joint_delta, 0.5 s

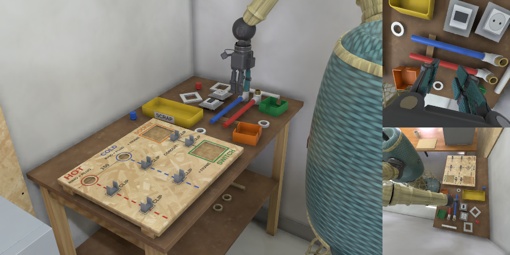R joints 152 30 -8 119 -37 -34 14, 603 -426 128, 0 5 -100, -7 -100 -5, 41. Torso joints 615. Base. Camera 10 809 739, 48 -72 -50, -84 -54 -3

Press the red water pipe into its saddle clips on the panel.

R507497426465553496601500 B500500500
